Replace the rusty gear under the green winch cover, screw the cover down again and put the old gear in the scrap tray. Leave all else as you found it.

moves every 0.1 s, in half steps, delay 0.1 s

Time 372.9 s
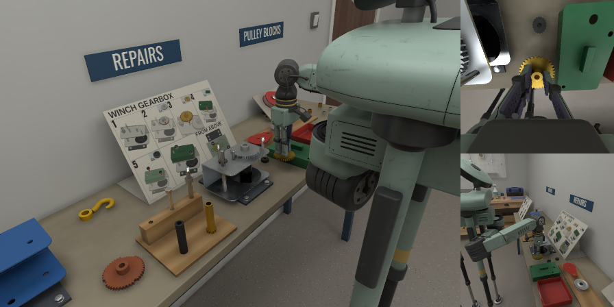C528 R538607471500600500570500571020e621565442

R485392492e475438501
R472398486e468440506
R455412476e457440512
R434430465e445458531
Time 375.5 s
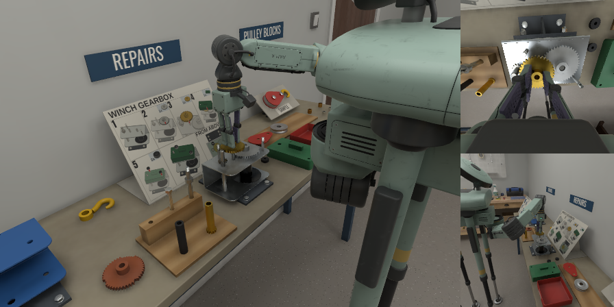C528 R496589447501600500570499571020e582549463

R500510500
R501510499
R501510499
R499510499
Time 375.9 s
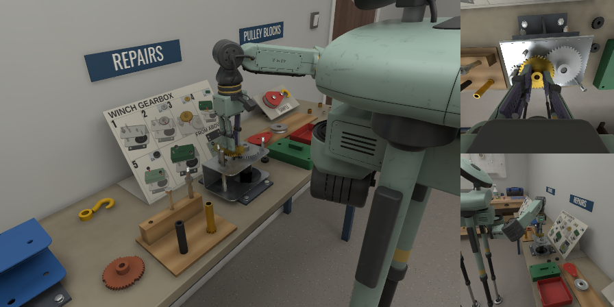C528 R496591448500600500570500571020e583550464

R499510499
R500510500
R501510499
R501510499
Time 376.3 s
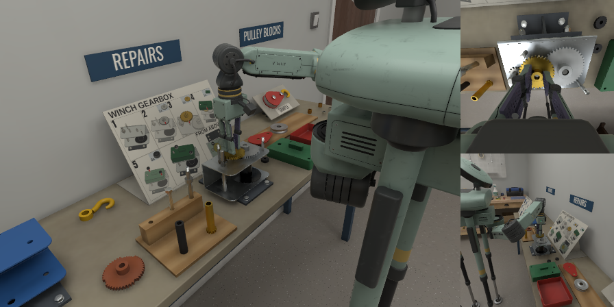C528 R496594448500600500570500571020e583551464

R500508497
R499504499
hold
hold
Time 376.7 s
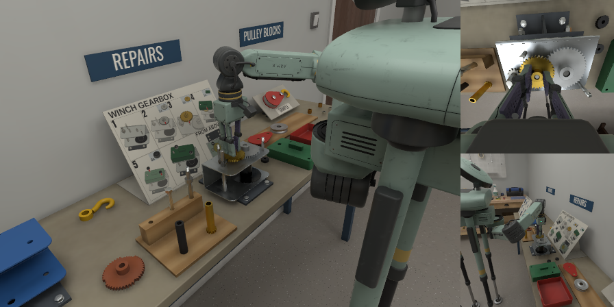C528 R496595448500600500570500571020e583552464

R501502499500500500511
R500500500
hold
R500494500
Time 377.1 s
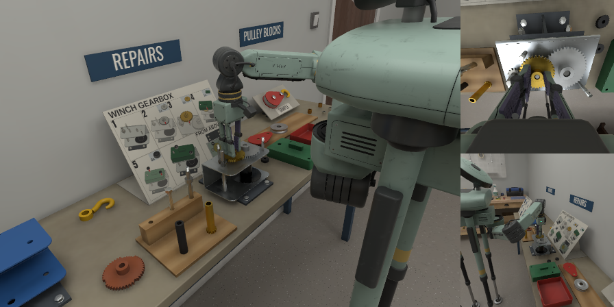C528 R496595447500600500570500571027e583552464

R500474500500504500500
R501450501500510500500
R512442508500524500500e512462478
R525444520500540500500e528460469
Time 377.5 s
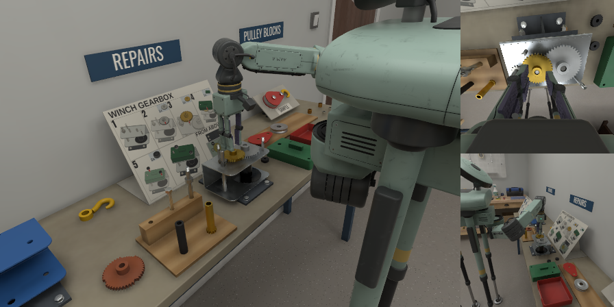C528 R496589448500600500574500567032e583550463

R549458541500562500500e551480467
R570474560500580500500e565508472
R583488569500596500500e573514466
R583498569500602500500e571508459
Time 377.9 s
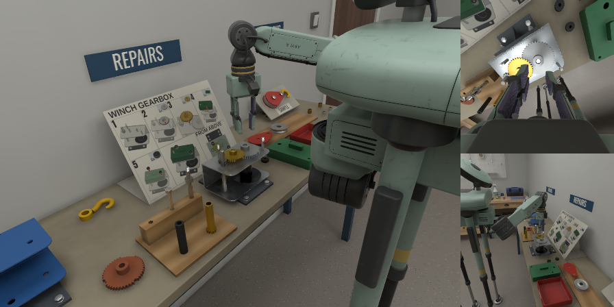C528 R508581457500600500597500525031e592546457

R583500569500606500500e566506457
R580500566500606500500e556504459
R579500565500608497500e547498459
R577500564500608497500e539498462
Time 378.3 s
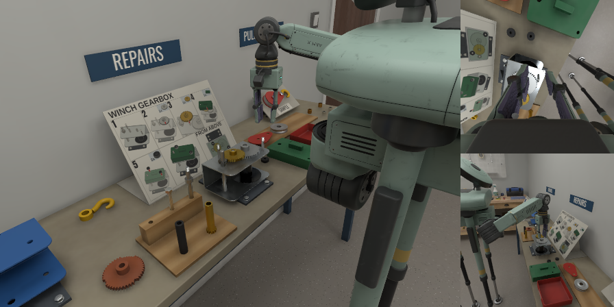C528 R525581471499600500587500451031e606548449

R576500562501606499500e534502468
R574506564501606499500e531504471
R574522564501608499500e530508473
R570546557501606499500
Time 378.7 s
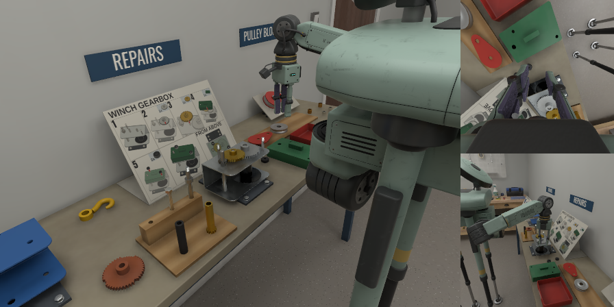C528 R539581483500600500536500407031e614548442

R553570545501600499500
R536584529501590499500
R518586516503576500500
R509578508503560500500
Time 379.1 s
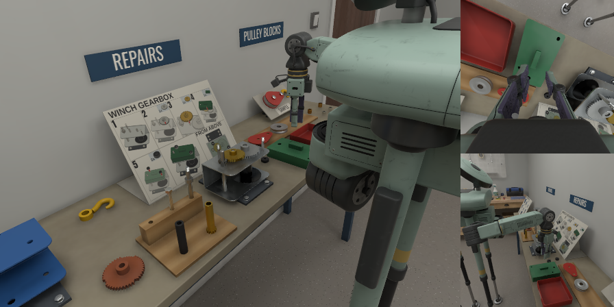C528 R551596493500600499459499409032e619550437

R503562503501542501500
R500548500500530500500
R499524499
R499508499500504500500
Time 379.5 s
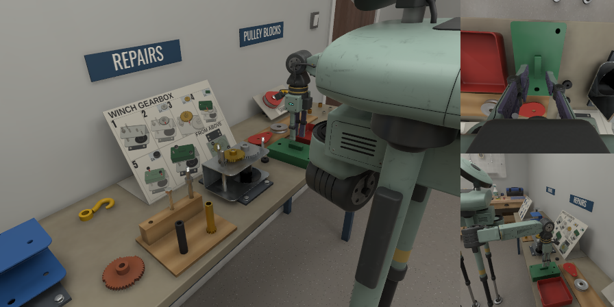C528 R552609494500600499435500424032e621552436

R500500500
hold
R500502500
R500514500
R499528499
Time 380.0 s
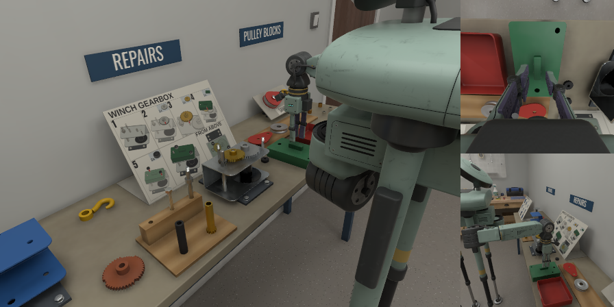C528 R551609494500600500434500424032e621552437

R499534499
R500532500
R500524500
R500516500500500500477
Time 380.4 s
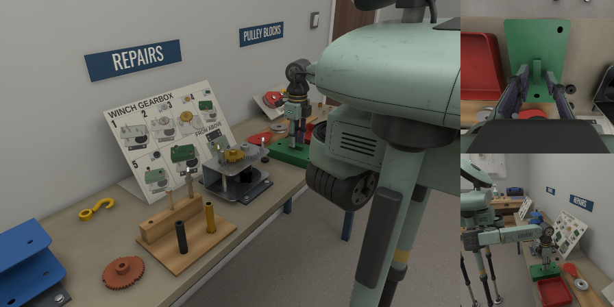C528 R551614494500600500434500424031e621555437

R500510500
hold
hold
hold
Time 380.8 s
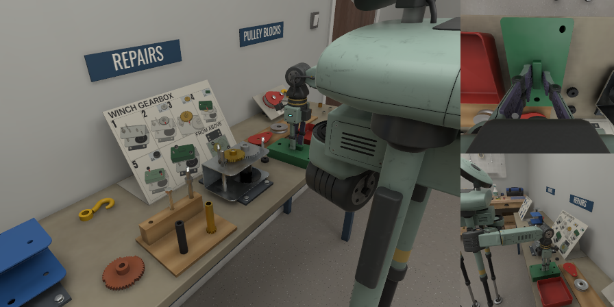C528 R551618494500600499434500424020e622556438

hold
R500476500
R500448500
R500418500501494501500
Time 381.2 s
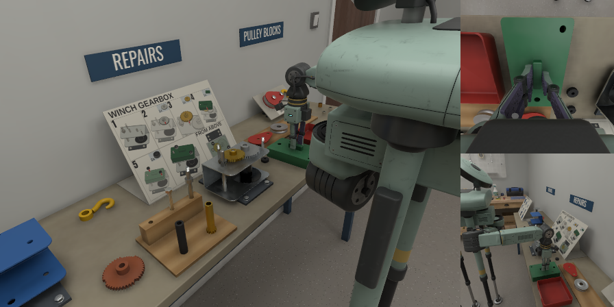C528 R551617494500600499435500424016e622556437

R500400500500486500500
R497388500500476500500e489490509
R494390497500466500500e487498518
R488394489500456500500
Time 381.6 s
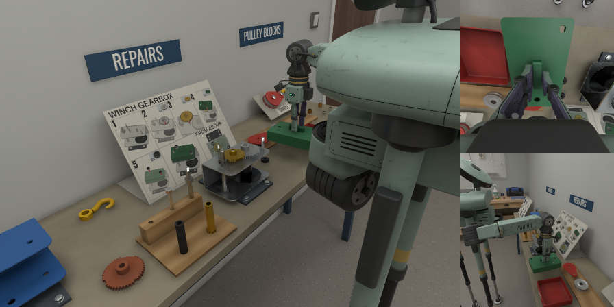C528 R551600494500600500440500420015e620550437

R475396480500450500500e474482520
R456410466501446499500e469486526
R439434451499444499500e465492533
R426462439499442499500e465490530
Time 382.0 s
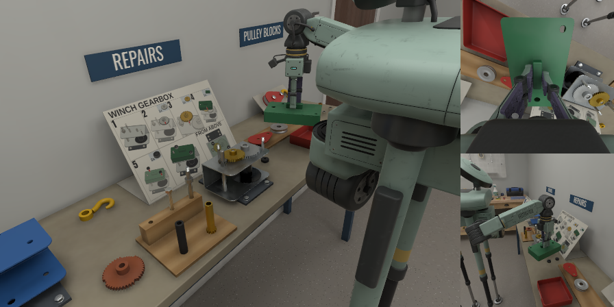C528 R546576490500600500473500404015e615548441

R416482432500440500500e465492530
R414496431500440500500e461494532
R416498432500442500500
R414498431499442501500
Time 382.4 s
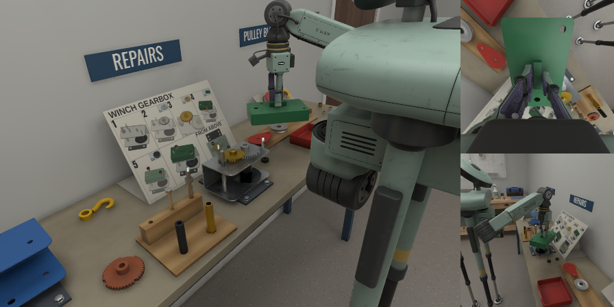C528 R532571478500600501511501401015e607546447

R413498430499444501500
R416502432499448501500
R419506435500454500500
R427518443500460500500
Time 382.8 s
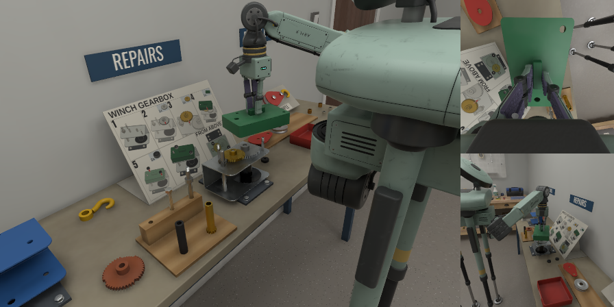C528 R512571462500600500554500416015e595545456

R441530452499468501500
R466544472499476501500
R485554487499484501500
R496548499499492501500e506522508
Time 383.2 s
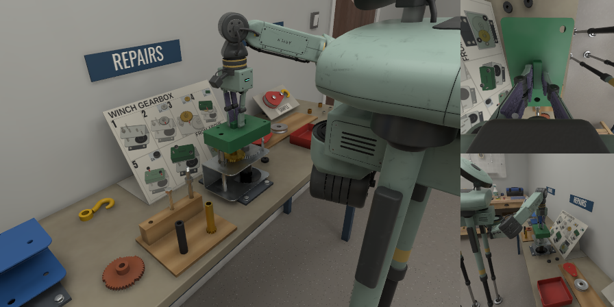C528 R500577452500600500573500431015e584547462

R500538500
R501518501
R501506501
R500498500
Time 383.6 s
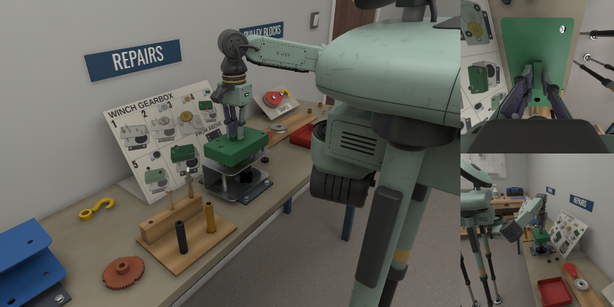C528 R499586451500600500575500434015e585551463

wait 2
R501500499
R503504500
R503506500
R501508499
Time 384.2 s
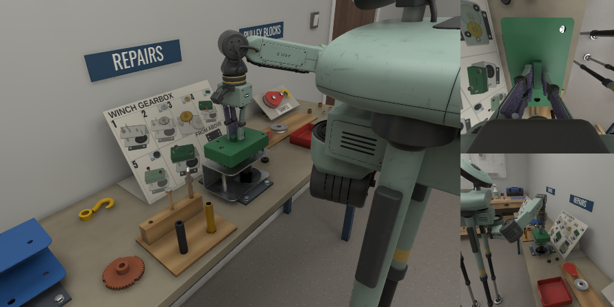C528 R499586452500600500575500434015e585551463

R500510500
R500510500
R500510500
R500508500
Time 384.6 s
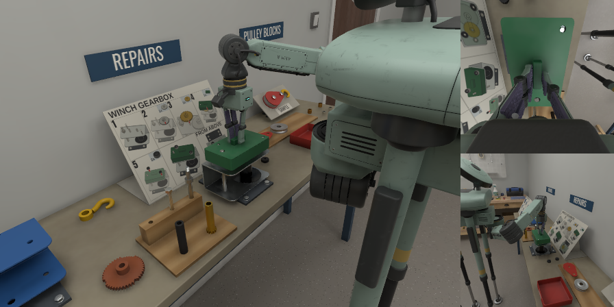C528 R500589451500600500575500434015e586552463

R500510500
R500510500
R501508499
R501504499
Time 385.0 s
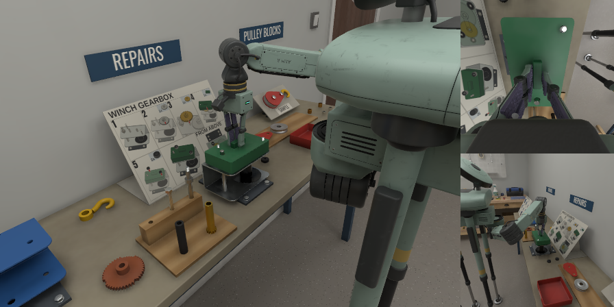C528 R500591452500600500575500434015e586553464

hold
hold
R500502500500500500516
R500500500
hold
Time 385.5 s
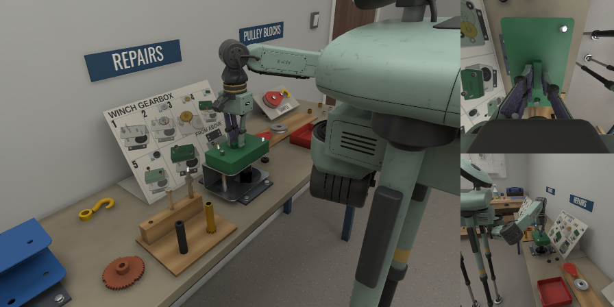C528 R500592451500600500575500434015e586553464

R500494500500498500520
R501476501500490500500
R502458507500478500500
R506452529500460500500e498488496
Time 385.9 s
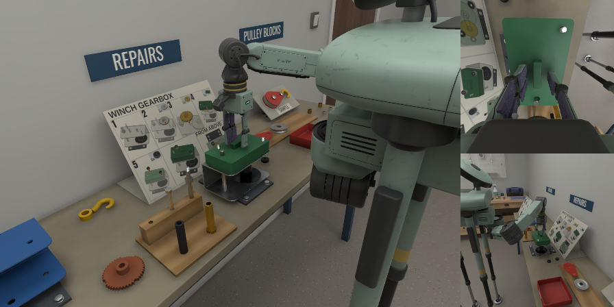C528 R500590452500600500577500436039e586553464

R510458558500444500500e504494496
R517474580500426500500e502520507
R519488592500412500500e499532513
R520498598501406499500e502522507
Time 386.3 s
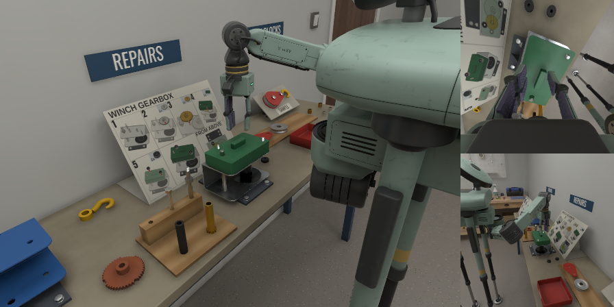C528 R502581462499600500595500470039e586554464

R521502597501406499500e504502498
R522514595501408499500e512486489
R521532594503410500500e515480486
R517560580503426500500e514500494
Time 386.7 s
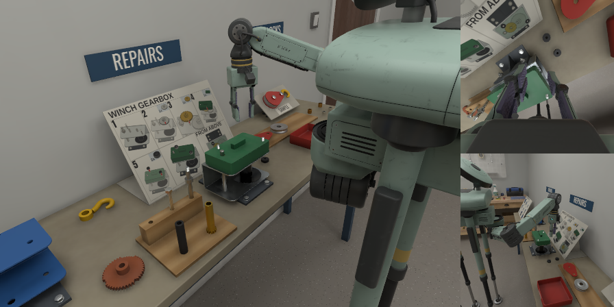C528 R505581480500600499596500529039e587555464

R513584560503448500500e517512496
R508598536501472501500e518526500
R504598520
R502590507
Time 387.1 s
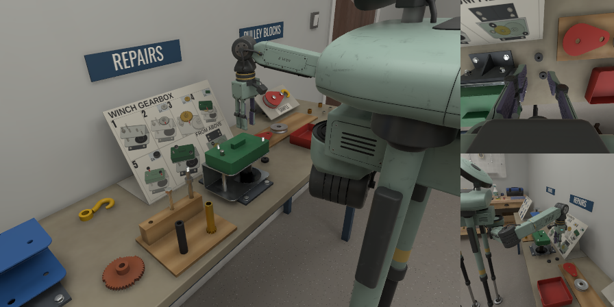C528 R509597495500600499572500570039e590558463

R500580500
R499562499
R500550500
R500530500
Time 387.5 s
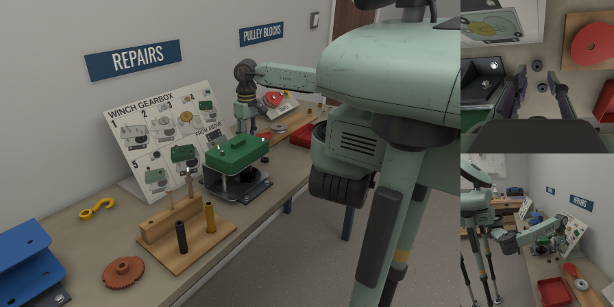C528 R509614496500600500571500570039e593566465

R500512500
hold
R500500500
hold
R500510500
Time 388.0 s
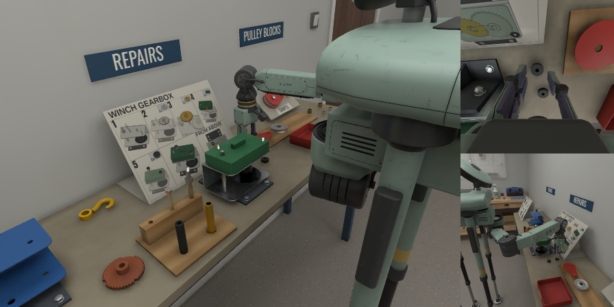C528 R509618496500600500571500570039e593568465

R500524500
R500534500
R500534500
R499526499
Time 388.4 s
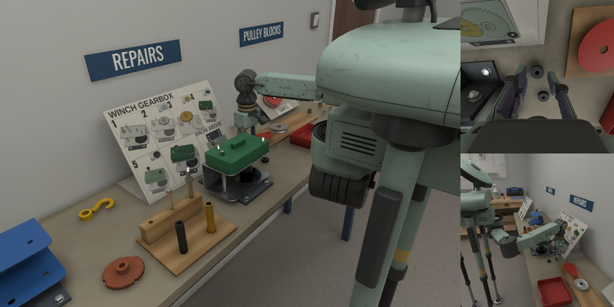C528 R509622496500600500572500570039e593570465

R500518500500500500484
R500510500
R500506500
hold
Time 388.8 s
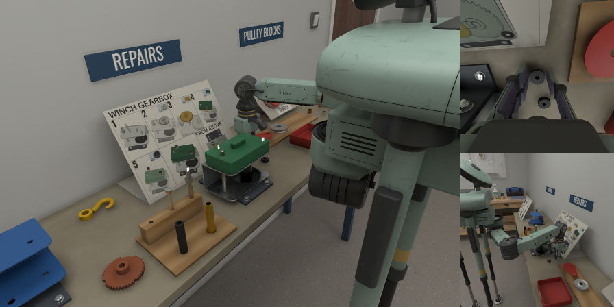C528 R509626496500600500571500570032e593572465

hold
hold
R500478500
R500452500
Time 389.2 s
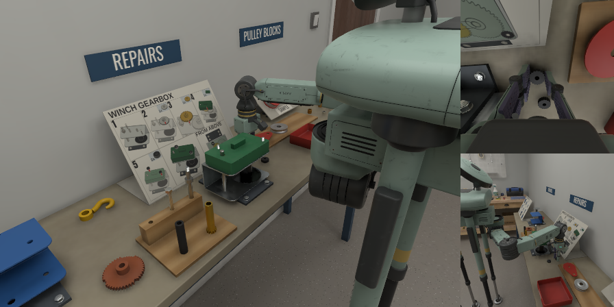C528 R509626496500600500571500570027e594572465

R500422500
R500408500
R500396500
R498394496
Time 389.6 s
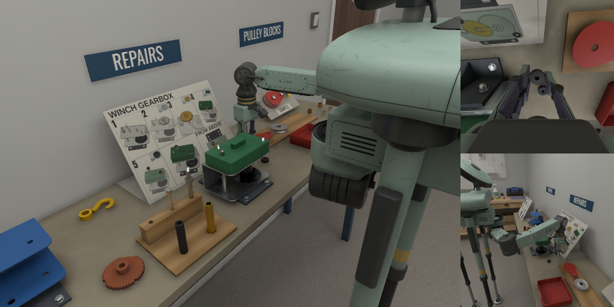C528 R509612496500600500571500570027e593565464

R492392488501498499500
R487398475501494499500
R478412456499482499500
R468430437499468499500
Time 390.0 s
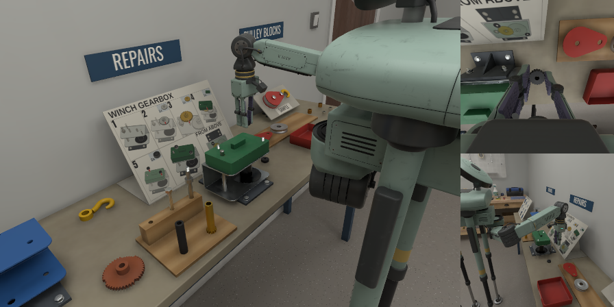C528 R507590493500600501570500571027e589554463

R457458419500458500500
R453484412500454500500e473488506
R450496406499452499500e468492509
R451500405499452499500e462496512
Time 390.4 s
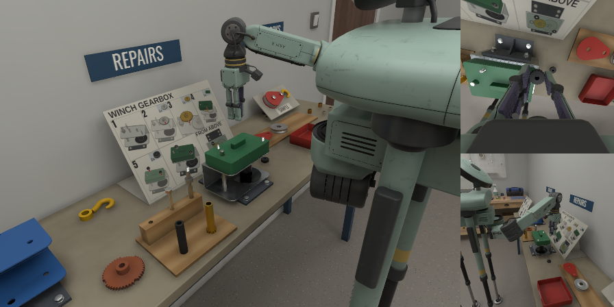C528 R501580480500600501552499585027e583549463

R452504406497452500500e458500514
R456508417499458501500
R462516431499468501500
R470524444499474501500
